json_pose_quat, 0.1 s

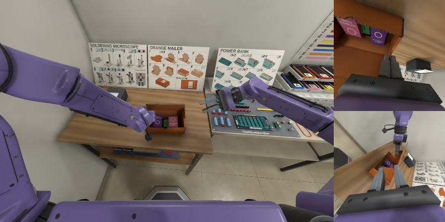R 479 -170 1023, -11 90 -41, 55 40 73, 28. L 492 103 937, 64 3 -77, -8 100 -3, 6. Base. Head 0 52. Camera 126 0 1437, 62 0 -78, 0 -100 0
{"right": {"position": [0.479, -0.170, 1.023], "rotation": [0.200, -0.214, -0.813, -0.503], "gripper": 0.028}, "left": {"position": [0.492, 0.103, 0.937], "rotation": [0.342, -0.044, 0.939, 0.000], "gripper": 0.006}, "base": [0.000, 0.000, 0.000], "head": [0.000, 0.901]}

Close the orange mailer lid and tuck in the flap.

{"right": {"position": [0.485, -0.157, 1.025], "rotation": [0.277, -0.233, -0.747, -0.558]}, "left": {"position": [0.492, 0.103, 0.936], "rotation": [0.342, -0.045, 0.938, 0.000], "gripper": 0.000}, "head": [0.001, 0.900]}
